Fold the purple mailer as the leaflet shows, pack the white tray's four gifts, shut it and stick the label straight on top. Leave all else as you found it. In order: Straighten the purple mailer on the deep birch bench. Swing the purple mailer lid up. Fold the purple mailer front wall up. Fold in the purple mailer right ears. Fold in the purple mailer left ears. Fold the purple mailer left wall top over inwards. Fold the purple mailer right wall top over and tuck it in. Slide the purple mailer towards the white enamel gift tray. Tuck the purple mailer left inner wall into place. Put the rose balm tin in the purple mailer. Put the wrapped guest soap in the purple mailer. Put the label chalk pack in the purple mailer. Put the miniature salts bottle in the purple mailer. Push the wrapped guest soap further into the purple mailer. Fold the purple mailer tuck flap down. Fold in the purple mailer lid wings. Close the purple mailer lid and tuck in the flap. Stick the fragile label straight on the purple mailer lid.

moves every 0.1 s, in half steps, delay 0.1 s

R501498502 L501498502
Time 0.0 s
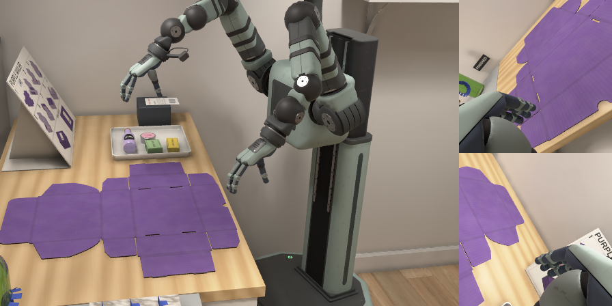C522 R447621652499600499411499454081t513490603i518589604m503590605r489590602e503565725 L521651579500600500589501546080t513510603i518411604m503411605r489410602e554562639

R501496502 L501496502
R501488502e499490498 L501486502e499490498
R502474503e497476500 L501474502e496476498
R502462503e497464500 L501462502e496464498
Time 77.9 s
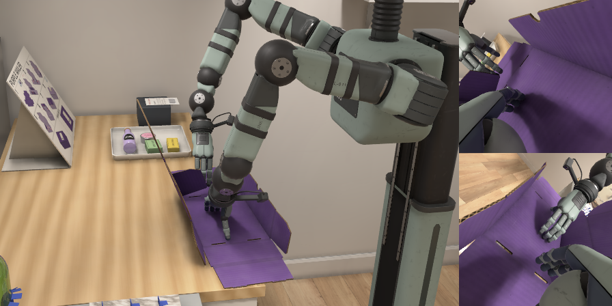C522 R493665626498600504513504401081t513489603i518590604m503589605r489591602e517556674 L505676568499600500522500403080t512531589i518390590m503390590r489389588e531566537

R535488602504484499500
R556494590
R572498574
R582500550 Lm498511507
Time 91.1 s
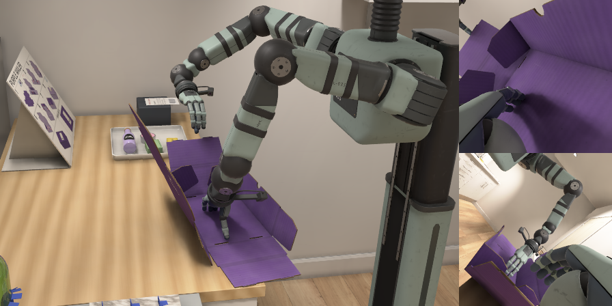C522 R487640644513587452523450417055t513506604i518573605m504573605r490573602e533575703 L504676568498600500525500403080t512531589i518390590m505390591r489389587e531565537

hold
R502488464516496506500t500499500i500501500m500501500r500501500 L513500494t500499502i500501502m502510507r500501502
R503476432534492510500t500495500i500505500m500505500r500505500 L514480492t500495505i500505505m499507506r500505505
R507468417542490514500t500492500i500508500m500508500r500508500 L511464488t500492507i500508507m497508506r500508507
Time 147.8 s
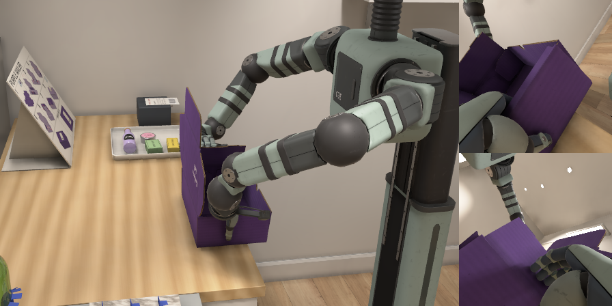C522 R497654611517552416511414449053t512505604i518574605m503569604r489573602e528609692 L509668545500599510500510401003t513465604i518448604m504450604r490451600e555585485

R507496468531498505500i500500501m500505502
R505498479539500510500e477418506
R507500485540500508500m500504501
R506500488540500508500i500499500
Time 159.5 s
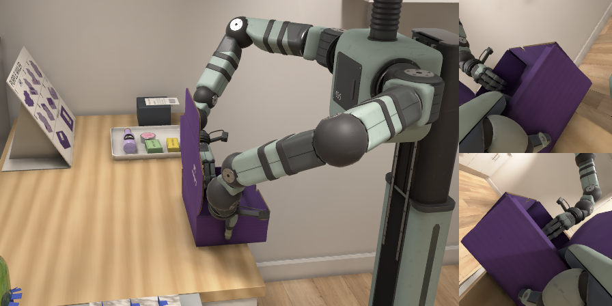C522 R495669610507595469519468407013t512533604i517558604m504559604r490561602e517581684 L509669546500599511500511401003t512464604i517447604m505448604r489451601e555585485

R502494499501498502500t501510497i500497500m500500499r500498500e501502502 Lt497478488m499508497r500502499
R504496495512498504500t500499500i500499500m500499500r500501500
R504496492521498505500i500500499m500500501
R504500492523500505500m500500501
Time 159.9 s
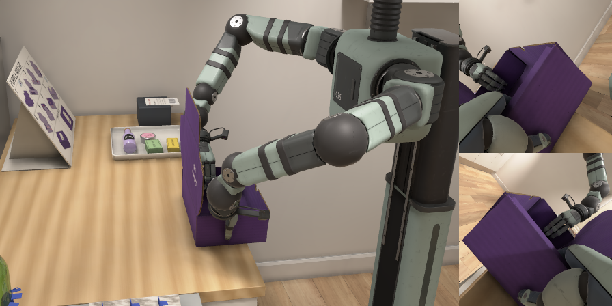C522 R495668610504598481521481404016t512530604i517559604m504559604r490561602e516577682 L509669546500599511500511401003t512464604i517447604m503449604r489451601e555585485

R503502490526500506500
R501502492526500506500m500499499r500499500
R501502494518500505500m500498499r500498500
R503500498508500501500i500499500r500497500
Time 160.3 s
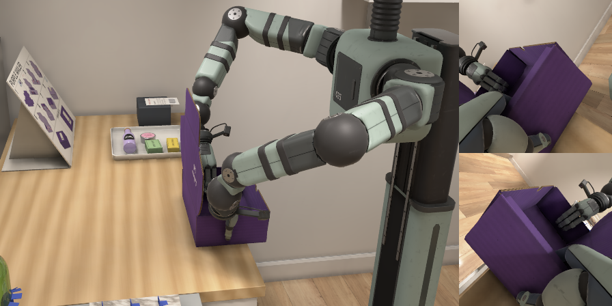C522 R495669609501600495520495402016t512530604i517559603m504559604r490561602e513572676 L509669545500599511500511401003t512464604i517447604m503449604r489451601e555585485

Rt500503499i500498500m500498500r500497500
Ri500497500m500498500r500497500
R502500499t500499500i500504502m500502502r500499500
Rt501504499i500503502m500501501r500498500
Rt502516494i500495500m500497500
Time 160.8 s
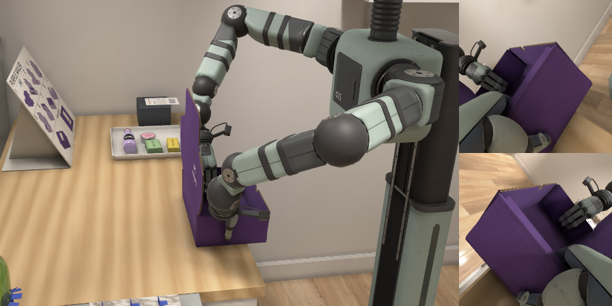C522 R496669609501600497521496402017t512529604i517559604m504558605r490557602e513571675 L509669545500599511500511401003t512464604i517447604m503449604r489451601e555585485

Rt504527487i500486496m500493497r500496499
R502500499498500501500t504530484i500484495m500491497r500495499
R501498502489500498500m500491496
R500494503477500495500m500492497r500495499
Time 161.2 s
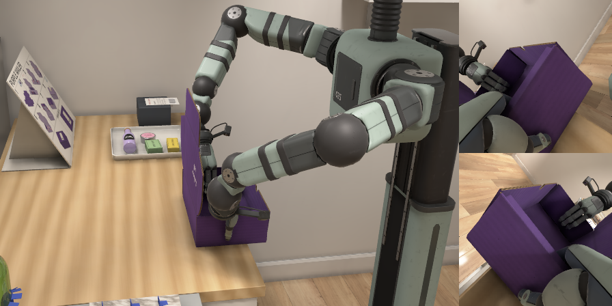C522 R496669609501600496521496402009t513534603i517555604m504556604r489556602e514572677 L509669545500599510500510401003t512465604i517448604m503449604r489451601e555585485

R500492503471500494500t503525487r500495499
R500494503469500495500t503523488i499489497m500494499r500497499
R498494504469500495500r501497499
R497492507467500494500t504526486m500496499
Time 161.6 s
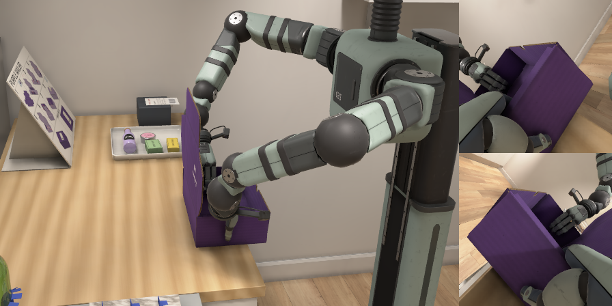C522 R495669609506597476520475405005t513534603i517552603m503552603r489552601e516579683 L509669545500599511500511401003t512465604i517448604m503450604r489451601e555585485

R500490507475500496500t504528484i500492497m500498499
hold
Ri501494498m500500499r499500500
hold
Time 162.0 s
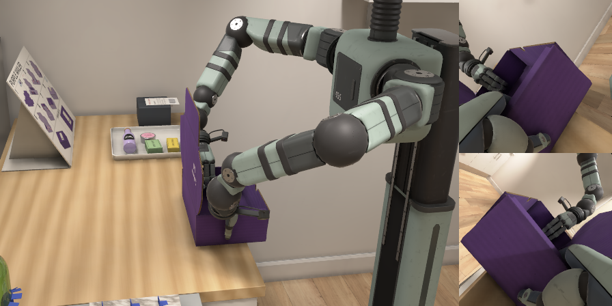C522 R495669610507595470519469407007t513532604i518552603m503552603r489552601e517580684 L509668546500599511500511401003t512464603i516447604m503449604r489451601e555585485

R501494502t504528485i500495499 Lt497480490i501515494m501506497r500501500
R503498500500500500500t502522490i500498500m500502501r500500501 L503508498499490498500t498485493i501511496m501504498r500500501
R504502499515500504500t502518492i500500501m500503502r500501501 L502508503499478498500t498489495i501509498m501503499
R506506498523500505500t501514494i500501501 L502508506500474500500t498491496i500506498
R508510497525500504500t501510496i500501501m500501500r500499500 L501510509500474500500t499492497i500504499m500502499
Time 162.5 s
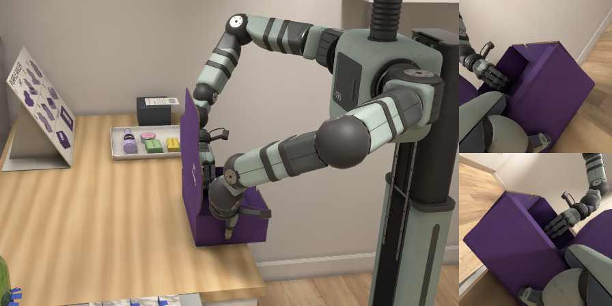C522 R495669611504598480519479404006t513535603i518554604m503554604r489554602e515576681 L509669546499599511510511401004t512465604i518448604m504449604r489449602e557586483

R505512497517500503500t501508497e492498486 L501514509500482500500t499492497
R505516497t501505498e495512493 L500518507i500501500m499500500
R503518498497500500500t502505498r500499500e495514493 L502518506t501492498i500500501
R504520499t502505499i500501500e495516493 L501518504503500500500i500499501m500499501
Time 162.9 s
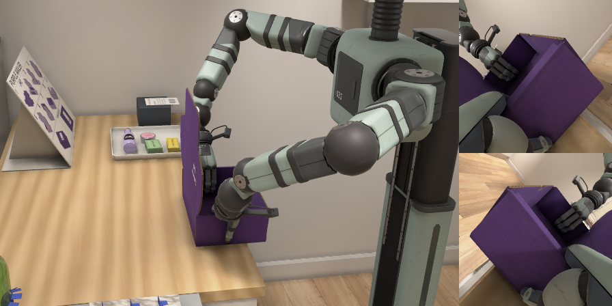C522 R496671610502599489520489403007t512535603i517554605m503555604r489553602e515575679 L509670547498599510520511403006t511468604i518449604m504449604r489449602e559588483

R504526499m500501501 L501524504t503489496r501501500
R504530499500500497500r501500500 L502528503t503489496
R506530501t501506498m500501500
L503524500
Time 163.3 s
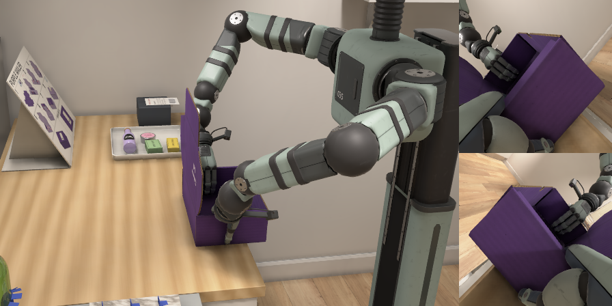C522 R496671610502599486520486403010t513533604i518555605m503555605r490553602e514576679 L508671548496599511519512403010t511471605i518449604m504448605r489449602e558589483

hold
hold
Ri500501500
L504522499503500498500
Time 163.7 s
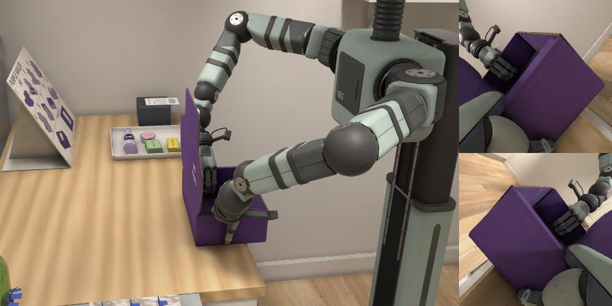C522 R496671610502599486520486403011t513532604i518556605m503556604r490553602e514577679 L508671548496599511519511402011t512472605i518449604m504448605r490450602e558589483

hold
L504520499
R504520502 L504514499
R504512502506500498500 L504504502500500497500
R504502499 L504496502
R504494499504500499500t501506498 L502488503502500499500t502487497r500502499
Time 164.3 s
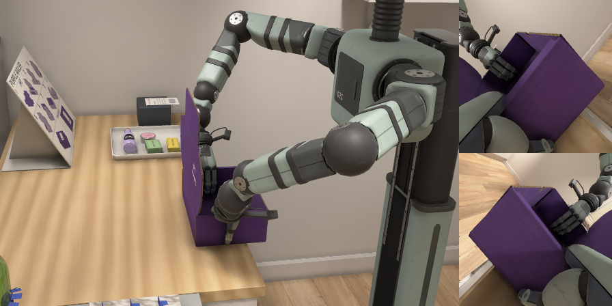C522 R496671610502599488520488403011t513533604i518556605m503556604r490553602e514575679 L508671547497600509519510402010t512471605i518448604m504448605r490449602e558588483

R504494499i500499500 L503486505
Rt501506498
hold
R504498499r500499500 L502496503
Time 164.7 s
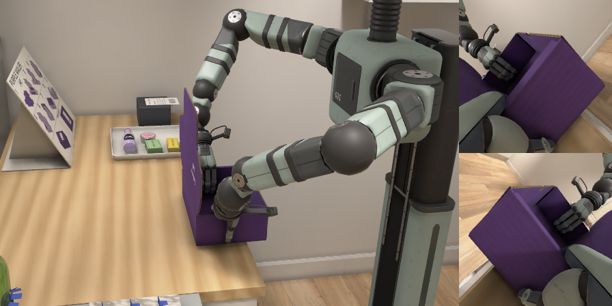C522 R496670610503599489520489403010t513533604i518556605m503556604r490553602e515574679 L509670547498600509519510402010t512471606i518448604m504448605r489449602e558587483

R499498498t501508497m500499500 L497498502t502486495m500501499
R473500490t501514495i500495499m500497500r500498499 L470498496t503479492i499504499m500503499e485508513
R443500482t502518492i500493498m500496499 L441498490t503475489i499507497m500504498r500503499e470508526
R425500477t502518492 L426498486e459504536
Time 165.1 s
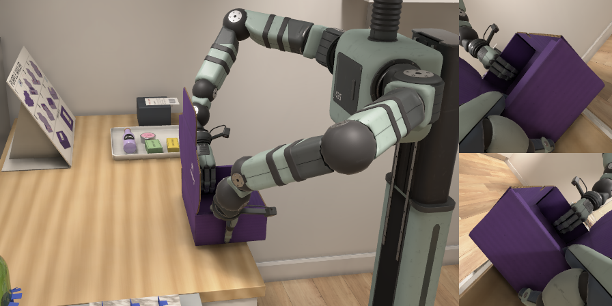C522 R492670609502599490520489403007t513534603i518553604m503554604r490553602e513575676 L505670546498600509520510402008t512470605i518450604m504449604r489450602e556588485

R422500477t502518492i500495498m500497499r500498499 L421496485t503475489m500503499e456508541
R424500475 L420494488
R424500475 L422494486
R424500475 L422494486i500503499
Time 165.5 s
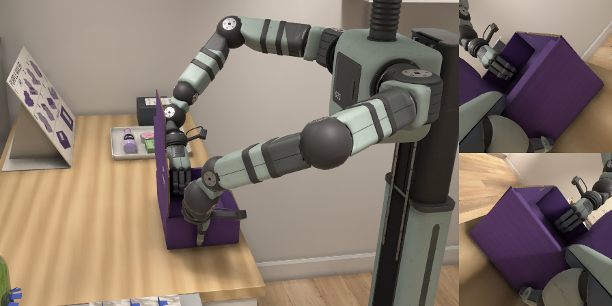C522 R475670605503599490520489403005t513535603i518552604m503553604r490553602e509580666 L488670542499600509520509402005t512470605i517452603m504451604r489451602e546588494

R424500475t502518492 L422496486
R428500477 L428498487503498500500
R432500477 L430498488
R453500482 L451494496
